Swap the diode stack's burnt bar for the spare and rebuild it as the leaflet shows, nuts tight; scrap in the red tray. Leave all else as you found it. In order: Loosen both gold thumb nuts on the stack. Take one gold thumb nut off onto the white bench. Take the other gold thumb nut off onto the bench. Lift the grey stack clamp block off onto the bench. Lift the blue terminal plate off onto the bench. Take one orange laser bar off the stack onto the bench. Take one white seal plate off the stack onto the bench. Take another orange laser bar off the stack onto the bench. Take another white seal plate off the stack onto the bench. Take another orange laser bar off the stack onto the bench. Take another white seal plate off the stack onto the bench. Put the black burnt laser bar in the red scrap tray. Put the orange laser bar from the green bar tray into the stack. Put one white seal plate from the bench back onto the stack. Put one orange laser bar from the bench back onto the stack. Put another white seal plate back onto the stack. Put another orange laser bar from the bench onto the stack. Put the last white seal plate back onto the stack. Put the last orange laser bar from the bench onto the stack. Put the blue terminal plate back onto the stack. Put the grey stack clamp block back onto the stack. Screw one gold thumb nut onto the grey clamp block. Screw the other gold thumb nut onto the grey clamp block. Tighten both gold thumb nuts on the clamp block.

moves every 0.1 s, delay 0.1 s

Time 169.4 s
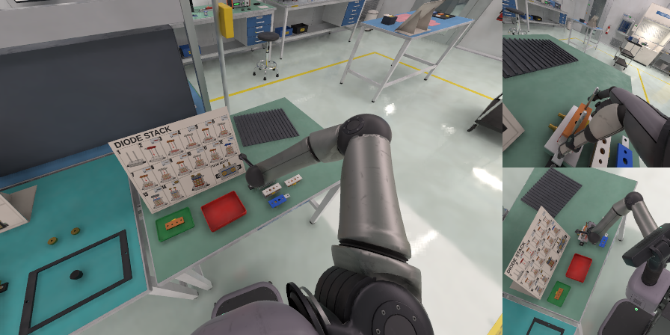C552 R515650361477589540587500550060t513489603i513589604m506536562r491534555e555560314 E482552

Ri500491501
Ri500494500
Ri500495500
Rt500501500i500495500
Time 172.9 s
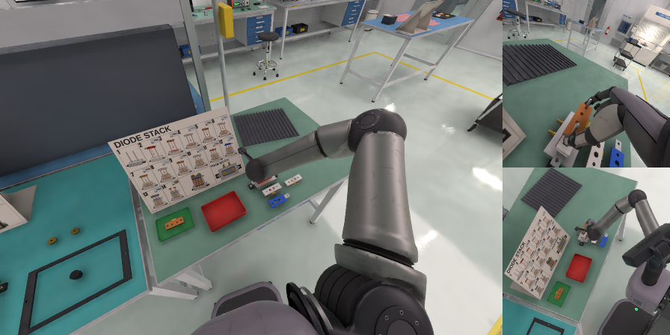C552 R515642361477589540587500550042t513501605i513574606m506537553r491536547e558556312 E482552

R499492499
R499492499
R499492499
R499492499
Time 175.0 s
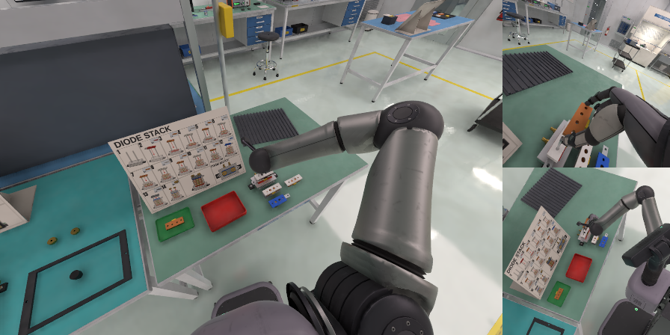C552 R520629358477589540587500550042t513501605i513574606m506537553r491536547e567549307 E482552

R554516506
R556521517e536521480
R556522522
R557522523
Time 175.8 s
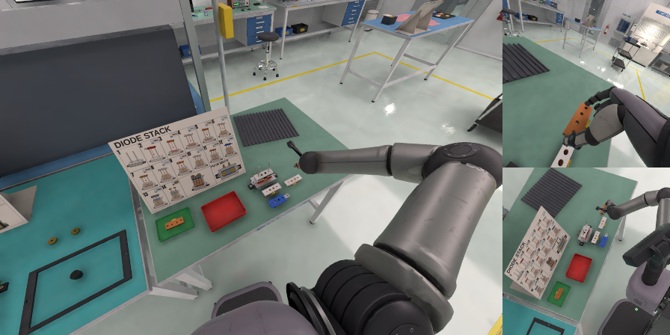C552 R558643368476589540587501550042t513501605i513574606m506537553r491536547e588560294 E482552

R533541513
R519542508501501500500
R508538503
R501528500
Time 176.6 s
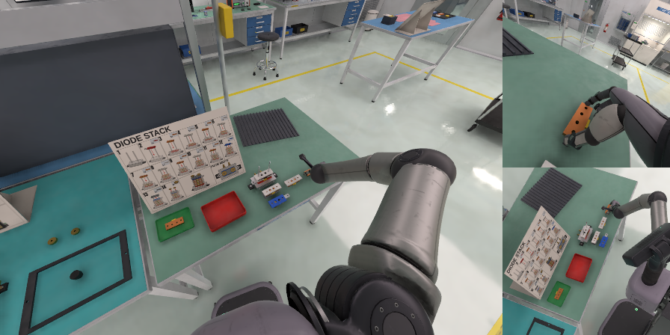C552 R572665374477588540587500549042t513501605i513574606m506537553r491536547e583570301 E482552

hold
Rt501513500i500488500
Rt500504500i500496500
Rt500499500i500501500
R499500499t500498500i500502500
Rt500497500i500503500
R499499499t500496500i500504500
Rt500492499i500513498m500499504r500499504
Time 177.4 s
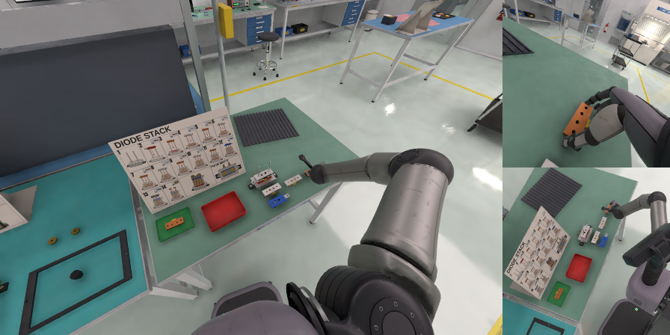C552 R571666374477588541587500549047t513498605i513577606m506537553r491536547e583570301 E482552

Rt500493499i500514497m500500505r500498505
Rt500495499i500508498m500500506r500498506
Ri500501500m500500505r500499505
Rm500500504
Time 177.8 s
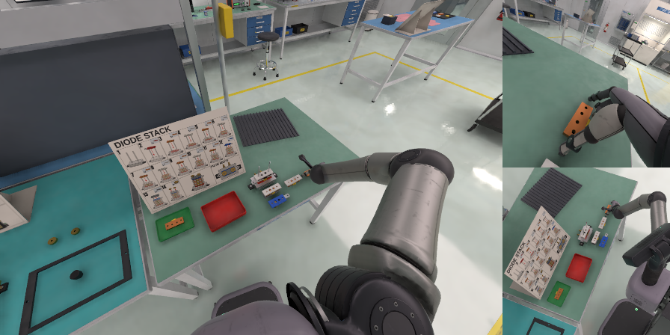C552 R571666374477588540587500549061t512490603i513590603m506537558r491534552e583570301 E482552

hold
R499497499m500500502r500500501
R499486499
R497473498e513489487
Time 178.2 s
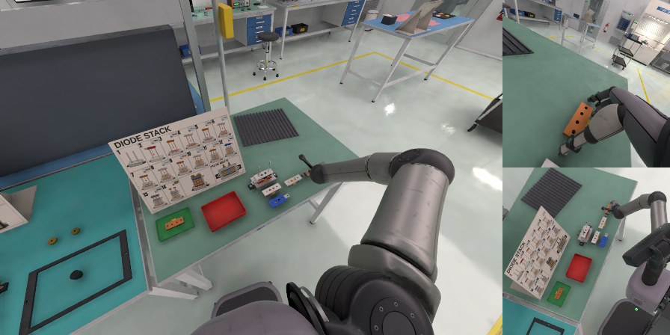C552 R571665374477588540587500549060t512490603i513588604m506537562r491534555e583570301 E482552

R484465492
R469464485
R453473478
R443483473
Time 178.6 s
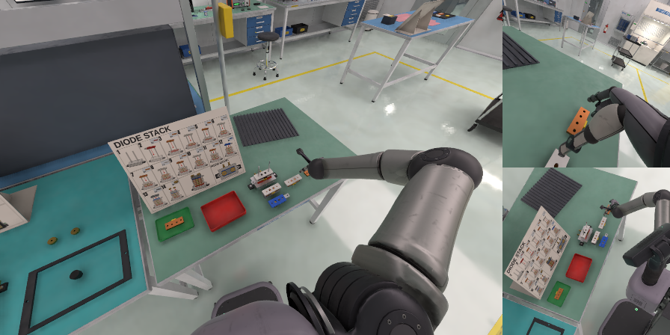C552 R565653371477588541587500549060t512490603i513588604m506537562r491534555e586565297 E482552

R437491471500500499500
R436494470
R436495469e467496524
R436495470e464499524
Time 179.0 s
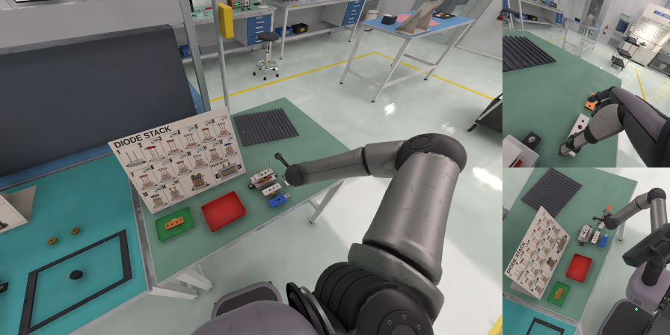C552 R543650361478588541587500549060t512490603i513588604m506537562r491534555e580561302 E482552

R438495480500500500500
R442496493
R453500509
R465505520500500500500
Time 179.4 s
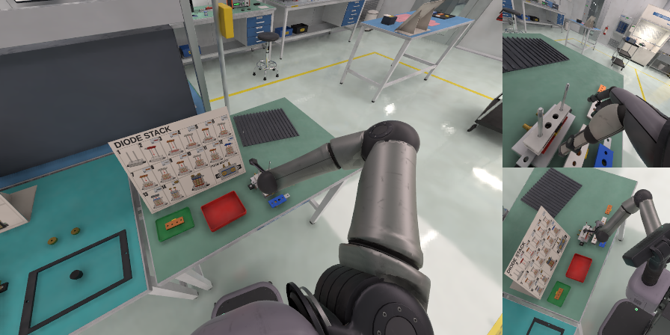C552 R522649355478588541587499549060t512490603i513588604m506537562r491534555e566561310 E482552

R479512519
R490516511
R497513503
R499506500
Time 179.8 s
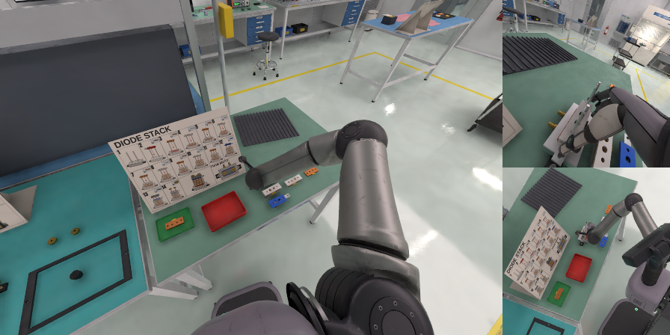C552 R515653361478589541587499549060t512490603i513588604m506537562r491534555e556564314 E482552

hold
hold
Ri500496501
Ri500495501
Rt500502501i500499501
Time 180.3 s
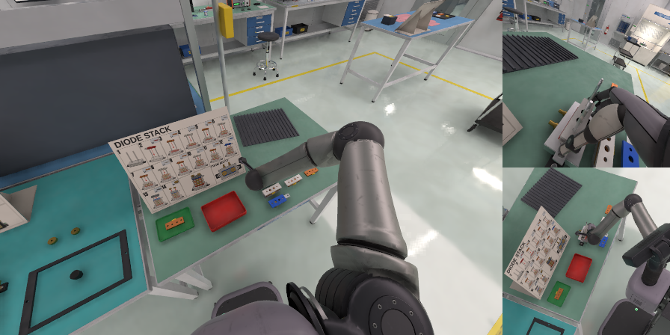C552 R515654361478589541587499549060t513489603i513588604m506537562r491534555e555565315 E482552

Rt500509503i500497501m500500499r500500499
Rt500514504i500492502m500500497r500500498
Rt500515504i500488503
Rt500513503i500487503m500500497r500500497
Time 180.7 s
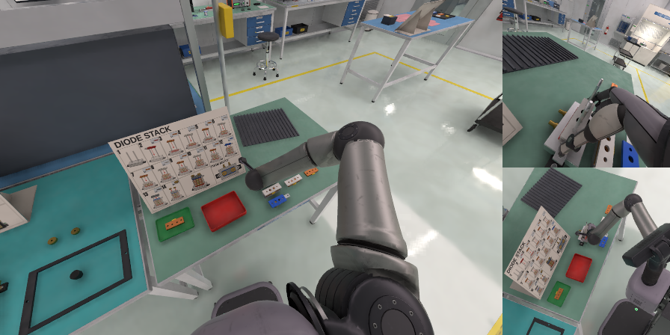C552 R515654361478588541587499549058t513491604i513586605m506537561r491534554e556565315 E482552

Rt500514503i500486503m500500497
Rr500500498
Rm500500497r500500498
hold
Rm500500497r500500498
hold
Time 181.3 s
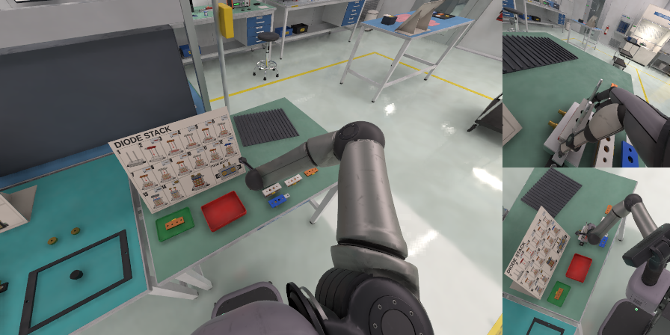C552 R515654361478588541587499549057t513491604i513585605m506537555r491534550e556565315 E482552

R499498500t499515503m500500498r500501498
R499496500
R499494500
R499492499i500488502m500501499r500501499
R499492499
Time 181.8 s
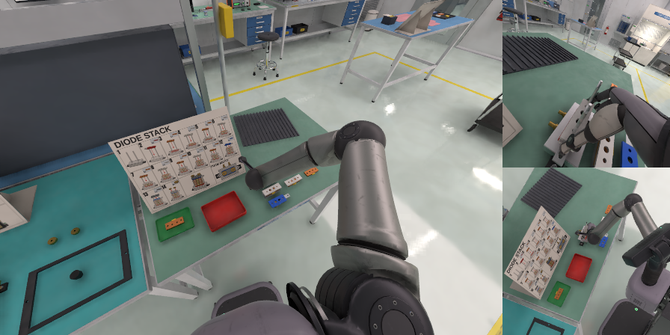C552 R515653361478589541587499549057t512491604i513584605m506537553r491535548e556564315 E482552

R499492499
R500493500
R501493501t501513502i500494500r500501499
R500491500
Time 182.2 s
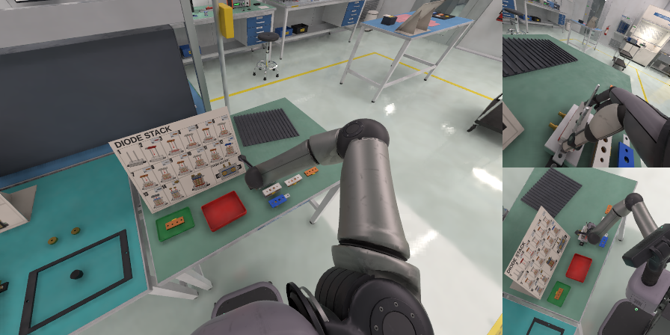C552 R515651361478589541587499549050t511494605i512575607m506538553r491535547e557563315 E482552

R500500499i501496500
Rt502514502i501498500
R499502500
hold
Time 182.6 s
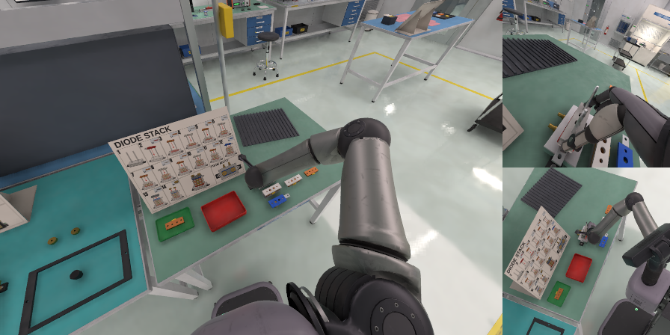C552 R515650361478588541587499549049t512494605i512573608m506538553r491536547e557563314 E482552

hold
Rt500513502i501497500
R500501501t500508502i501498500
Rt500501500i500499500
Rt500499500i500502500
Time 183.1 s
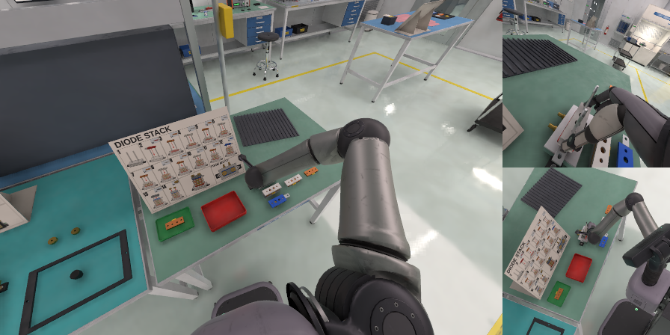C552 R515651361478588541587499549049t512494604i513573608m506538553r491536547e556563315 E482552

Rt500499500i500504500
R499500500t500498499i500505499
hold
hold
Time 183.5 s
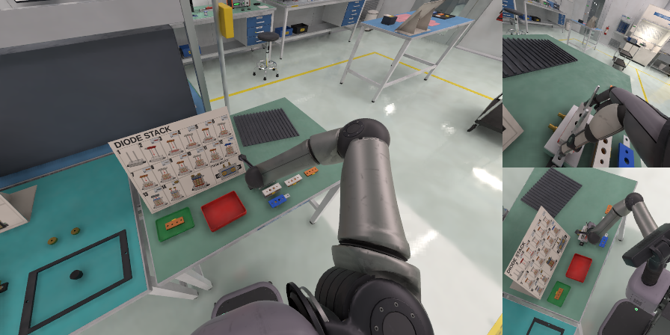C552 R515651361478588541587499549053t512491603i513574607m506538553r491536547e556563314 E482552

Ri499504499
hold
Ri499505499
Ri500506499
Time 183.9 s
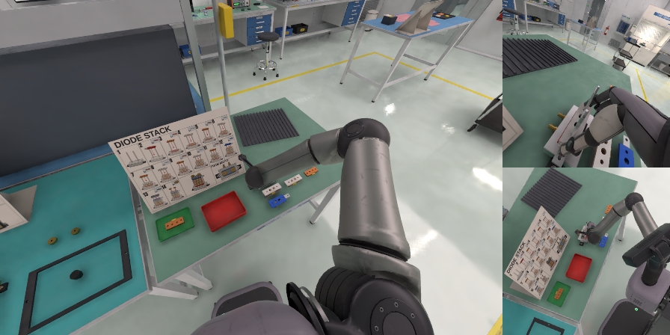C552 R515651361478588541587499549054t512490603i512575607m506538553r491536547e556563314 E482552

hold
hold
Ri500501500
Ri500498500
hold
